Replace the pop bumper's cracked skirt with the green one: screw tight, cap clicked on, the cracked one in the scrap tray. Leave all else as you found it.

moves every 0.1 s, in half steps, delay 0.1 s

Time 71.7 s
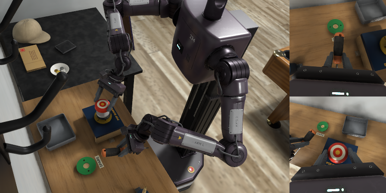C550 R483727417466583455421500561066e488670520 L506748375448585489478500598028e612710362

R502496504
hold
L500498503
R500498503
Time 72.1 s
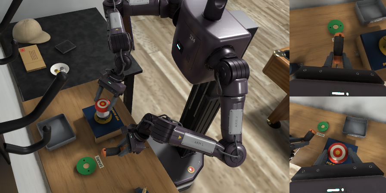C550 R484726417466583455421500561066e487670520 L506747375448585489478500598028e611710362

R496498510500502500500 L500496503
R489500523499506501500 L502494504500502503500
R476502549499512501500 L499488510502504507500
R462504575500520500500 L496482513503506511500
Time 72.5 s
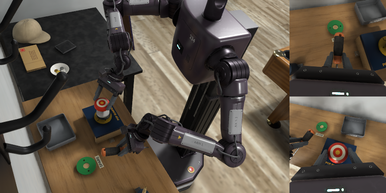C550 R482726419465582456422500563066e488670522 L505747375448585489479499598028e611710362

R454506589500524500500 L492476517505508515500
R451508592500524500500 L489470520506510517500
R453516588500522500500 L486468523506512520500
R455528579500520500500 L486466523506512522500
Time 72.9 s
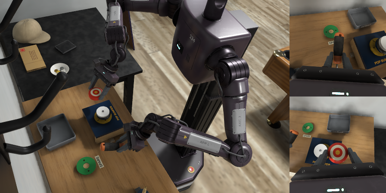C550 R472728437458582462433500574066e490670536 L504742378439579496485494599028e617709362

R464554567500518500500 L488464522508512524500
R472574553500516500500 L488464522509514522500e524504512
R478584543500512503500e519522532 L488464522508514521500
R483586536500508503500 L488464522506512522500
